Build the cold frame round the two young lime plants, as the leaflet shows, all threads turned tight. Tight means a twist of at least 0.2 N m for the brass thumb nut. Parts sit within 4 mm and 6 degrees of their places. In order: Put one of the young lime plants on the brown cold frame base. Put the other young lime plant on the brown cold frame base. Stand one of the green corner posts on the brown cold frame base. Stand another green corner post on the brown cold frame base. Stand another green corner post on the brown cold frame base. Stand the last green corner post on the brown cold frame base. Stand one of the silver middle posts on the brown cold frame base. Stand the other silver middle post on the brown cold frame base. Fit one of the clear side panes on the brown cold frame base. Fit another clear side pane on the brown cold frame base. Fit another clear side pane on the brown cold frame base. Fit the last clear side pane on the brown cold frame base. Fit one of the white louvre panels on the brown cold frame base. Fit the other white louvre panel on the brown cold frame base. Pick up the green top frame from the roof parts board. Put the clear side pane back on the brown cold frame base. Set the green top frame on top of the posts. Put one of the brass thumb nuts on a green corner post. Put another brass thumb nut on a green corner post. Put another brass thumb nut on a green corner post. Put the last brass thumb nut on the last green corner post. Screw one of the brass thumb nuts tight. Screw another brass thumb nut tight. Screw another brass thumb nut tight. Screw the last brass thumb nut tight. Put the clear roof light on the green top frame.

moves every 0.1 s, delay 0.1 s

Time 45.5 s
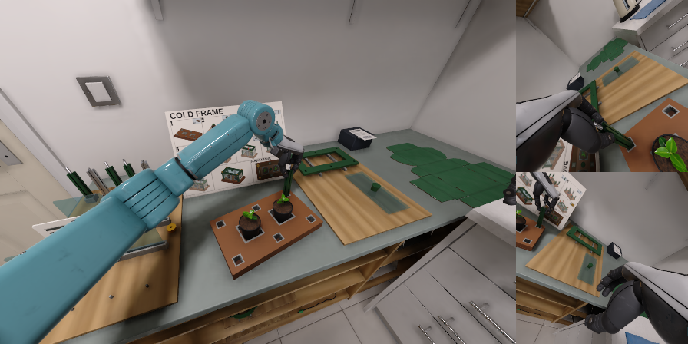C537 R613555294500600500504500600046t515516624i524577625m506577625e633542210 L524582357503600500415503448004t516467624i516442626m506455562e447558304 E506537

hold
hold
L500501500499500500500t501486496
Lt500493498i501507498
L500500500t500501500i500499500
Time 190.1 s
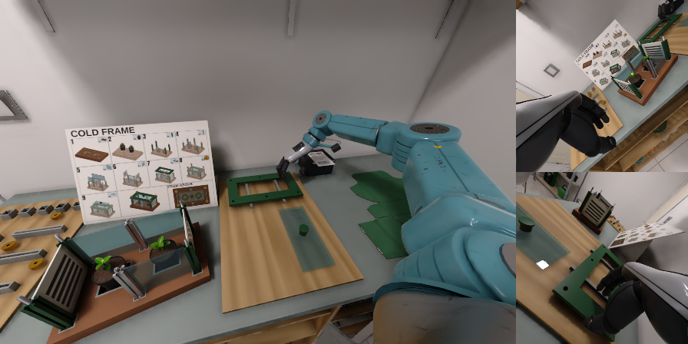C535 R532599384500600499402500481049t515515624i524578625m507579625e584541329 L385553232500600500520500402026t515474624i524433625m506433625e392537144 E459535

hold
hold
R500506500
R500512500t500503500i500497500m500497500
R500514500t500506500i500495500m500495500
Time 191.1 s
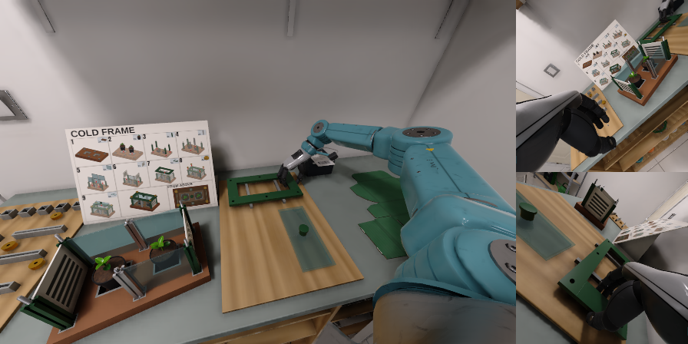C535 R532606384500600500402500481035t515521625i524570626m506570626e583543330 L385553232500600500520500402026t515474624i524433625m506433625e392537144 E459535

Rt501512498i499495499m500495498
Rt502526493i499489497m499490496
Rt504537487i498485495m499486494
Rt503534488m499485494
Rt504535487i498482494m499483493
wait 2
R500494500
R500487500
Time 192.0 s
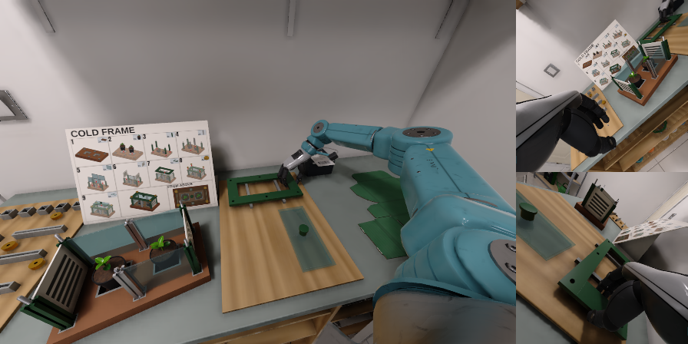C535 R532606384500600500402500481031t515523624i524569625m506569625e583543330 L385553232500600500520500402026t515474624i524433625m506433625e392537144 E459535

R500483500
R500482500
R500483499
R499484500
R500490500500500501500
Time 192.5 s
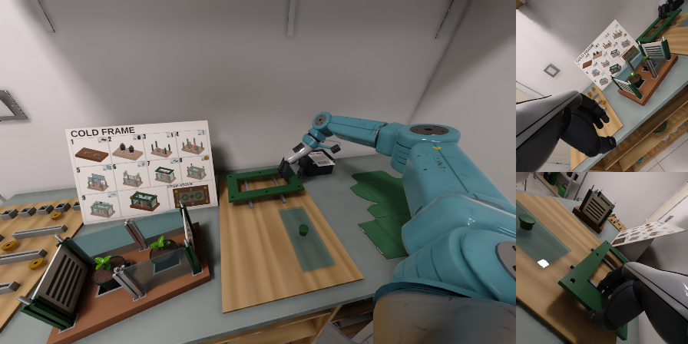C535 R533599384501600500402501481031t515523624i524569625m506569625e584541329 L385553232500600500520500402026t515474624i524433625m506433625e392537144 E459535

hold
hold
hold
R500493497 L496496494500499500500t500498500
R500485494 L492492486500497500500t500494499i500502500m500502499
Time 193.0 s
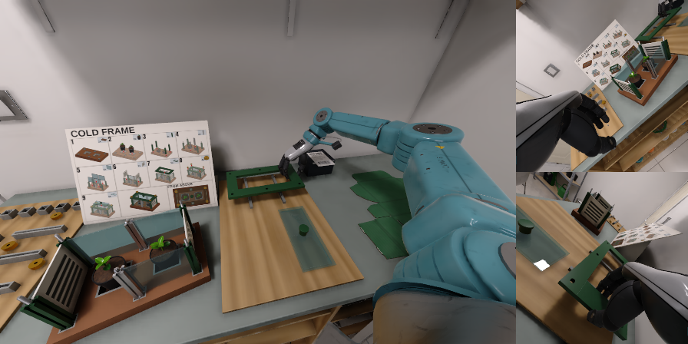C535 R533596384500600500402500481031t515523624i524569625m506569625e585541329 L385553232500600500520500402026t515473624i524433625m506433625e392537144 E459535

R501476491 L486487476500495500500t500498500m501502500
R501471487 L482482470500493500500t500497500i500501500
R500467483 L479479465500492500500t501492498i499503499m500503499
R499464481 L478479463499492500500t500499500i500501500m500501500
R499463480 L478479464499493500500t500503500
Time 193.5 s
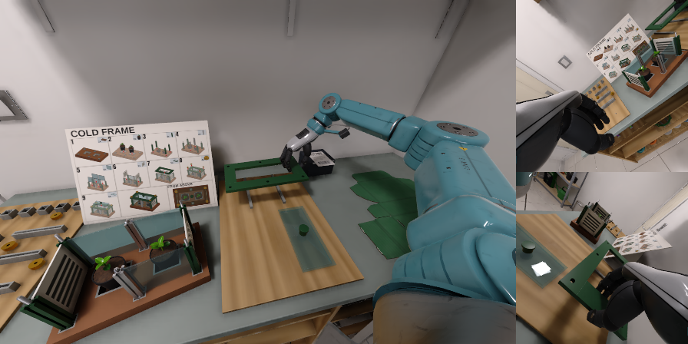C535 R533582378500600500402500481031t515523624i524569625m506569625e590539325 L376545217500600501530501405015t516466623i523435625m506436624e395540139 E459535

R498464479 L480481468500493500500t499505501
R498466480 L485486476500494500500
R499470483 L490491484499496501500
R499477487t503534487 L495495492
R499484491
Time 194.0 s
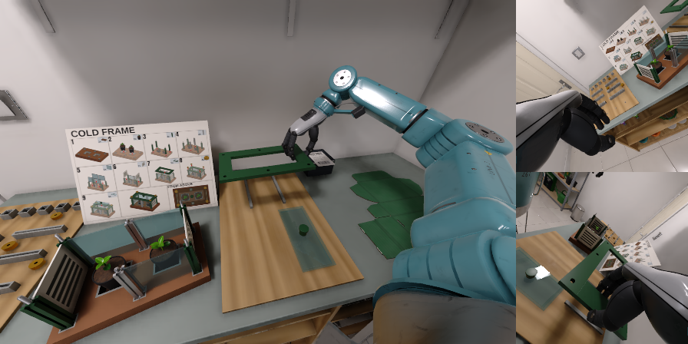C535 R532565368500600501402500481031t515523624i524569625m506569625e594538322 L368537204500600500539500408020t515470624i524435625m507435625e396541138 E459535

hold
R500497499
hold
hold
B498502499
B492507499
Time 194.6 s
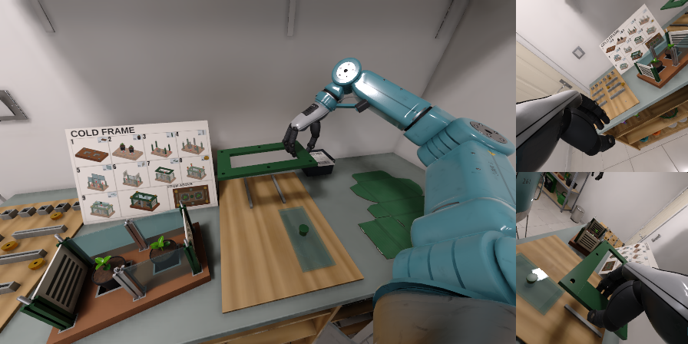C535 R532562366500600500402500481031t515524624i524569625m506569625e595538322 L368537204500600500539500408020t515470624i524435625m507435625e396541138 E459535

B483514498
R500498497500500501500 B474521496
B466527495
B459532495
B454536494
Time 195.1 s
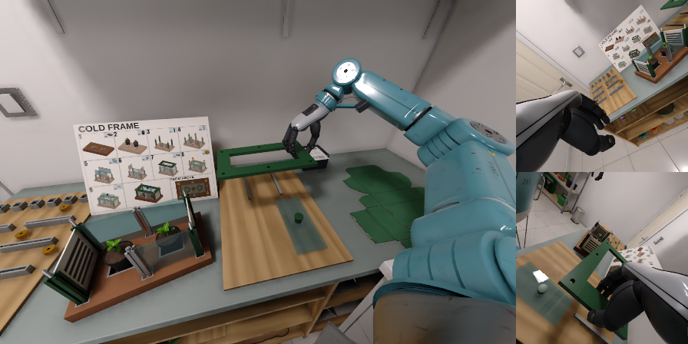C535 R532562366500600500402500481031t515524624i524569625m506569625e595538321 L368537204500600500539500408020t515470624i524435625m507435625e396541138 E459535

B451539493
B450541493
B450541493
B451540493
B454537493
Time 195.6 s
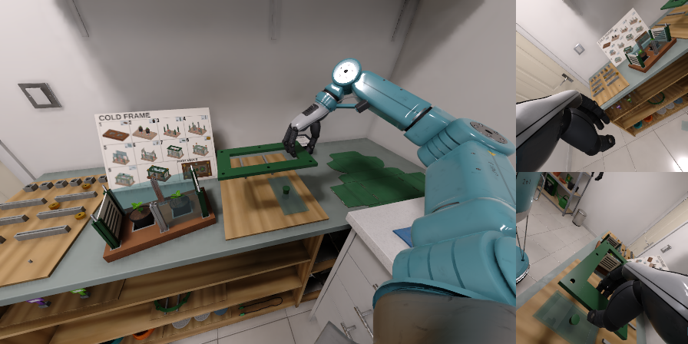C535 R532562366500600500402500481031t515524624i524569625m506569625e595538322 L368537204500600500539500408020t515470624i524435625m507435625e396541138 E459535

B458533494
B464528495
B472523496
B480517497
B488509499
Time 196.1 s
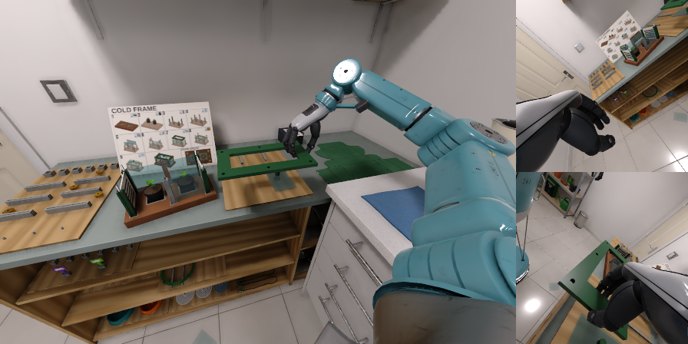C535 R532562366500600500402500481031t515524624i524569625m506569625e595538322 L368537204500600500539500408020t515470624i524435625m507435625e396541138 E459535

B496504500
B501504500
B501510499
L498501499 B500518498
B500525498
